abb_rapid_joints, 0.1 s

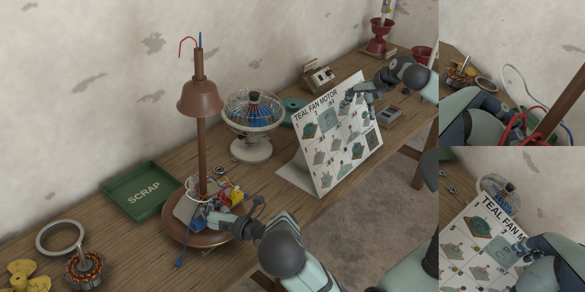R joints 170 18 31 75 59 -49 -41, 500 -241 313, 0 0 -100, 100 0 0, 81, tips 13 -10 103, 18 89 104, 3 90 105, -11 90 102. L joints 154 30 29 129 57 53 96, 567 258 170, 92 -36 -15, -36 -93 0, 0, tips 10 -33 104, 19 -40 105, 5 -47 106, -8 -36 47. Torso joints 474. Camera -163 769 1060, 63 -47 -61, -60 -80 0
T_ROB_R: MoveAbsJ [170.0,18.3,30.8,75.0,59.2,-49.4,-41.3], vmax, fine, tool0;
T_ROB_R: g_MoveTo 80.6;
T_ROB_R: Set_thumb [12.5,-10.3,103.3];
T_ROB_R: Set_index [17.7,89.0,104.3];
T_ROB_R: Set_middle [3.3,89.6,105.3];
T_ROB_R: Set_ring [-10.5,89.9,102.2];
T_ROB_L: MoveAbsJ [153.9,29.6,28.8,129.2,57.4,52.8,96.4], vmax, fine, tool0;
T_ROB_L: g_MoveTo 0.0;
T_ROB_L: Set_thumb [10.1,-33.0,104.1];
T_ROB_L: Set_index [19.3,-40.4,105.0];
T_ROB_L: Set_middle [4.8,-47.5,105.8];
T_ROB_L: Set_ring [-8.3,-36.4,47.2];
Set_torso [473.7];

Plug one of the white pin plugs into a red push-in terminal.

T_ROB_R: MoveAbsJ [170.1,18.5,30.9,75.3,59.2,-49.2,-41.2], vmax, fine, tool0;
T_ROB_L: MoveAbsJ [154.6,29.8,28.9,129.6,57.5,52.4,96.4], vmax, fine, tool0;
T_ROB_L: Set_thumb [13.1,-37.0,103.1];
T_ROB_L: Set_index [19.4,-38.4,104.0];
T_ROB_L: Set_middle [4.9,-43.7,103.9];
T_ROB_L: Set_ring [-8.3,-35.6,49.0];
